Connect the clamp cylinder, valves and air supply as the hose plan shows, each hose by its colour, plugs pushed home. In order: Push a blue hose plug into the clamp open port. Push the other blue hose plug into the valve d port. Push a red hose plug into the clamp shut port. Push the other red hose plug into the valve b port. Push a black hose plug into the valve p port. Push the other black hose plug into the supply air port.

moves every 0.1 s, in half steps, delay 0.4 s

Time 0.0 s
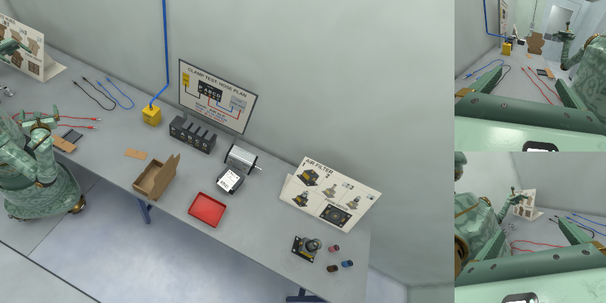C556 R323727437456510589590505544110e324789379 L252742537585509448448502415110e162781527

hold
R506498503498502500500 L492500499502500502500
R513498506494504499485 L482500497503498505500
R529498510490508499500 L462500496505496509500
R544496517484512498481 L440500495508494513500
R557494523479518495500 L422502497511494520500
R567494528475522494481 L409500499515492524500
R569494528472524496500e550436473 L403498502516492527500
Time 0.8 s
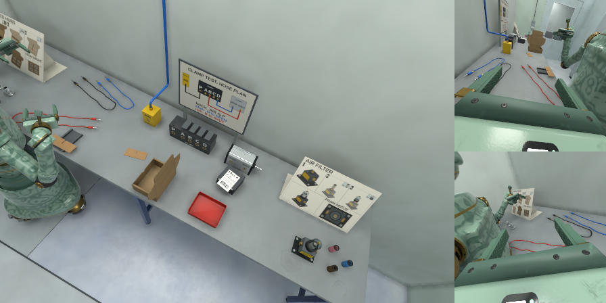C556 R326727438459514590591506541095e326787377 L248743537585513450449502414110e159780525

R567496526474526496485e546436478 L402496506516494529500
R563496527474526496500e541436480 L407492515513496532500
R559496527474528496500 L416484522511498532500
R553498526476530496500 L433476529510500530500
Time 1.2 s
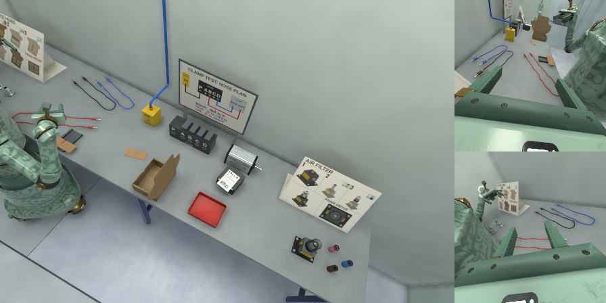C556 R339726444472531591596509527057e337775371 L230743537585531457454503411110e148774519

R543500527481530495500 L451472533508504525500
R535500525482530495500 L471474532507504521500
R525500522486528498500 L486480524504504515500
R516500514490522499500 L494486513
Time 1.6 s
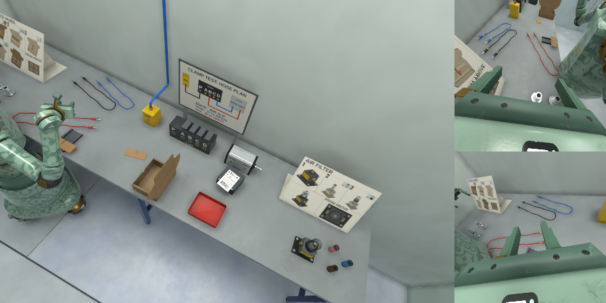C556 R351725449490548587599510506042e345761367 L213740541577552463456501410110e140762519

R509500509494514499500
R505500505496508499500
R502500502
hold
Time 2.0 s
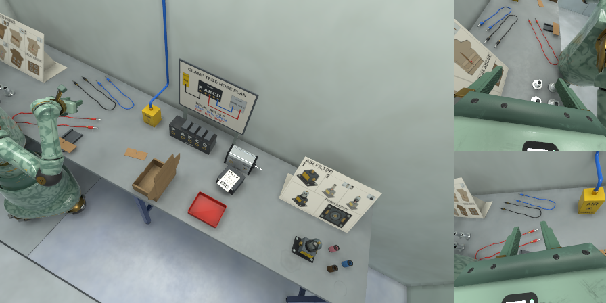C556 R357725454507557582599508486042e349752366 L208736546570561463454499411110e138752525

L500500500
hold
hold
hold
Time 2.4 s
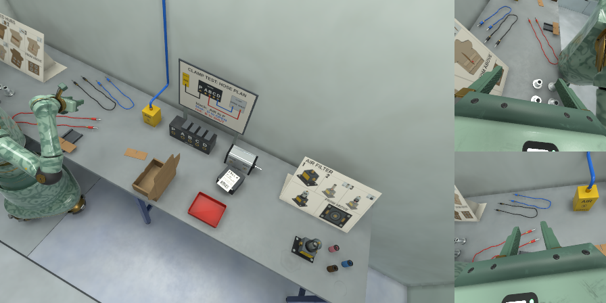C556 R358725455510559580598508483042e349750366 L208736546570561463454499411110e138752525

B501497500
B501492501
B502486502
B504480503
B505474503
B506469504
B506464505
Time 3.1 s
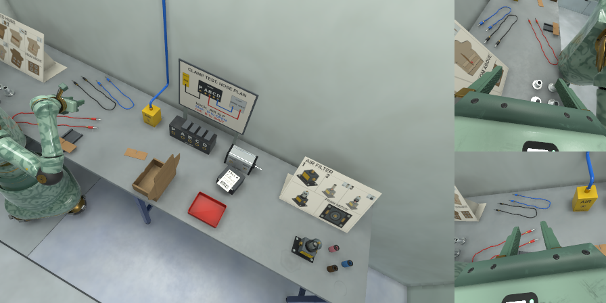C556 R360725453509559580598508483042e352751365 L210736544570561463454499411110e140752523

B507459505
B508455505
B510450506
B510446507
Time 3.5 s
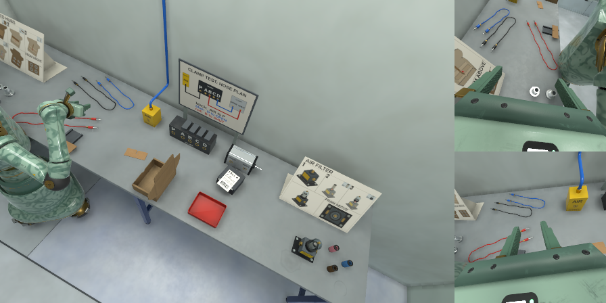C556 R370725447508559580598508484042e363751358 L219736536571561464455499410110e149752514

B511442508
B511439508
B512435508
B512433508
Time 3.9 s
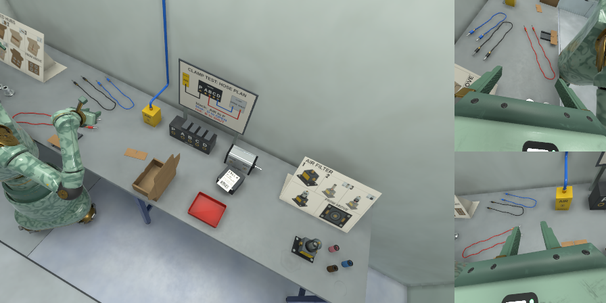C556 R386725437507559581599508486042e381751348 L234736523571561465457499410110e164752500

B513431509
B513430509
B514429509
B514428509
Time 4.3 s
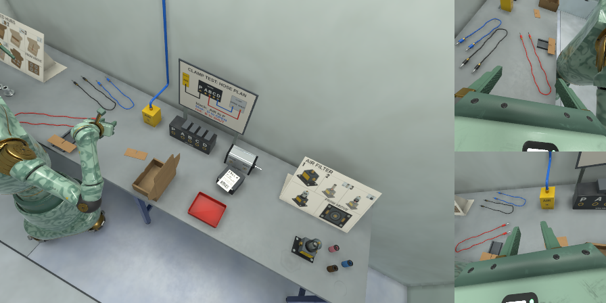C556 R408725424505559581599508488042e404751335 L253736507572561467459499409110e184752481

B514427509
B513427509
B513428509
B513429509
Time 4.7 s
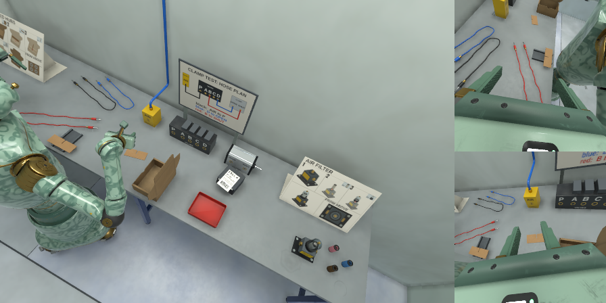C556 R432725410503559581599508491042e431751321 L275736489573561469462499408110e207752462

B513431509
B513433509
B512435508
B511438507
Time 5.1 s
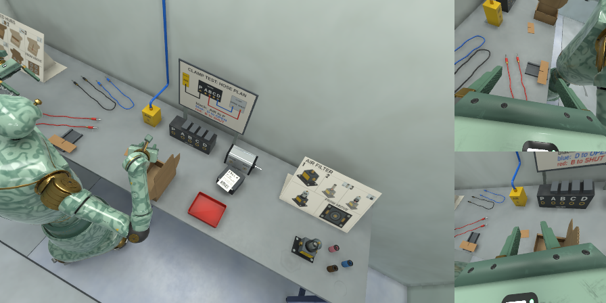C556 R457725396501559581599508493042e458751308 L298736471574561471464499407110e231752442

B511442507
B510445507
B509449507
B509454506
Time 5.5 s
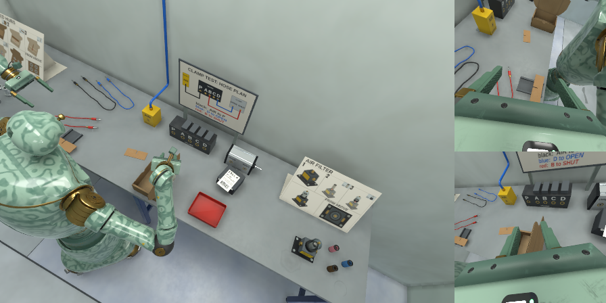C556 R480726385499559581600508496042e483751296 L320736456574561473466499406110e252752426

B508459505
B507464504
B506468504
B505473504
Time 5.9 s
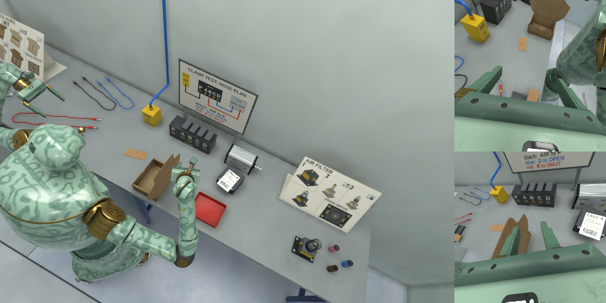C556 R498725376497559581600508498042e503751288 L336735444575561474468499405110e270752412

B503479503
B502486502
B502491501
hold
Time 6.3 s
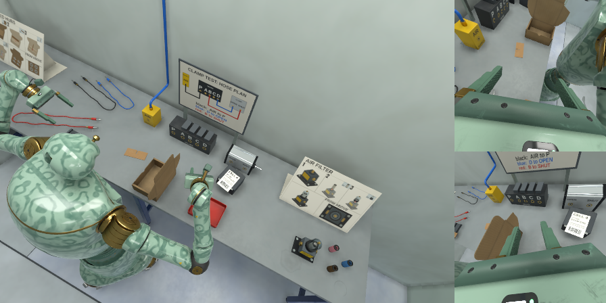C556 R510726371496559581600508499042e516751282 L347736437575561475469499405110e281752404

hold
hold
hold
hold
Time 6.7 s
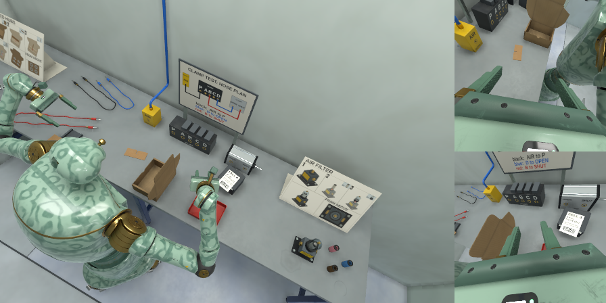C556 R513725369496559581600508499042e520751281 L351736435575561476470499405110e285752402

R502502500
R505508509500504500500
R509516520498510500500
R521532535496520501500
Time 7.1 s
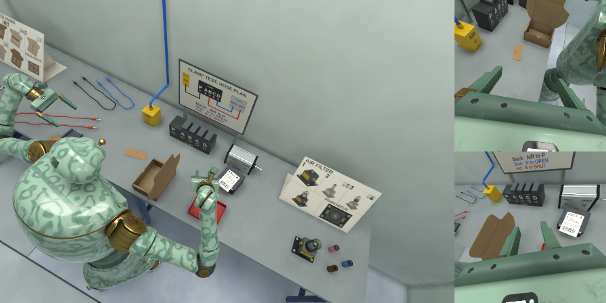C556 R513725369496559581600508499042e520751281 L351736435575561475470499405110e285752402

R531548549496528501500
R536558556494534501500
R538562558492538501500e506512543
R537560554492538503500e505512549
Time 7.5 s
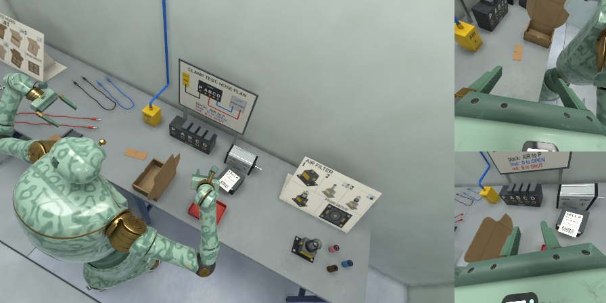C556 R516729374502560580599508492042e520751282 L351736435575561475470499405110e285752402

R533558547493538507500e504506543
R530556541495540509500e505496533
R527552536497540510500e508486529
R525548534497538510500e510482530
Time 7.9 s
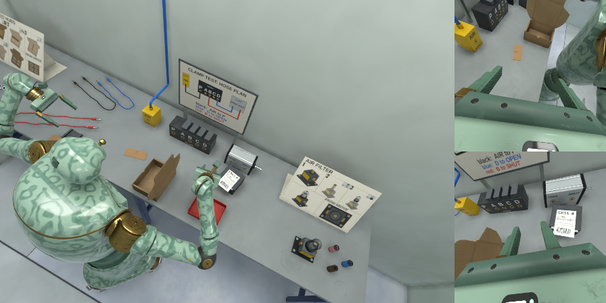C556 R524743387522565572593509464042e521754291 L351736435575561475470499405110e285752402

R524544530499538510500e510474528
R520540527500538512500e515460524
R517538525502538512500e517444521
R517536523502538512500e515442524
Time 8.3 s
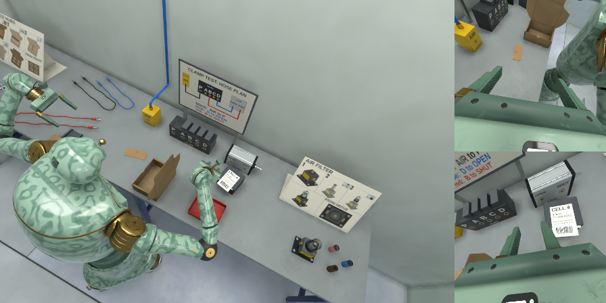C556 R529753394534569564580513442042e522752297 L351736435575561476470499405110e285752402

R515534518502538512500e510448530
R514532516504538511500e507454533
R514530516504538511500e505460537
R512526516504538511500e500466542
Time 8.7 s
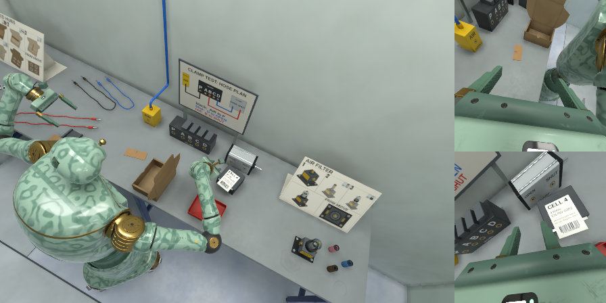C556 R533761400544572553561520423042e525742303 L351736435575561476470499405110e285752402

R508524515506536511500e498472540
R506522515507536509500e496478542
R508522513507538509500e496482540
R506520513509538509500e494484540
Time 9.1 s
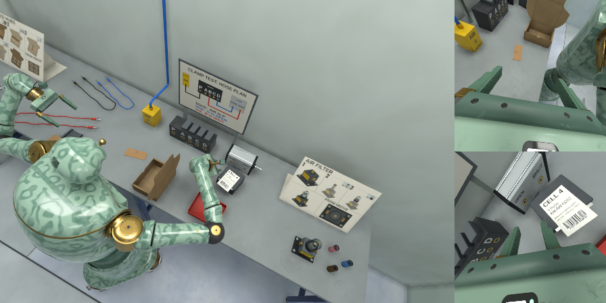C556 R536768404552574542535526410042e526733311 L351736435575561475470499405110e285752402

R504520511509536509500e492490537
R502516510509536507500e490492539
R502516510509538507500e490490537
R501516510509538507500e488482539
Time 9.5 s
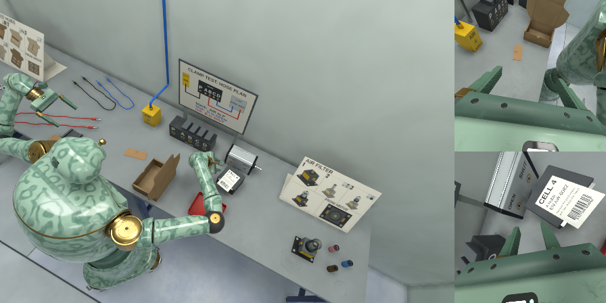C556 R538773407557576532508534406042e525729319 L351736435575561475470499405110e285752402

R501514508509536507500e486478540
R499510508511536506500e487476536
R499510506511536506500e487478536
R499510506510534503500e485478536
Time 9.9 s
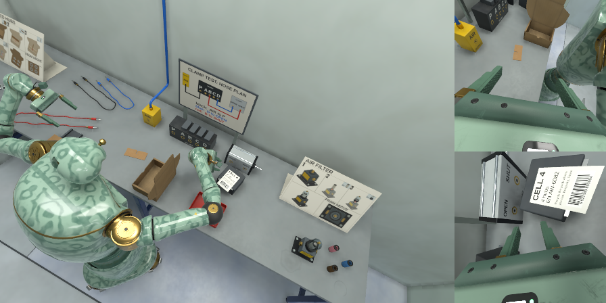C556 R538776409559578521480540410042e523727327 L351736435575561475470499405110e285752402

R499506506510530503500e485484530
R497504504508524503500
R498504502504516503500e492494515
hold
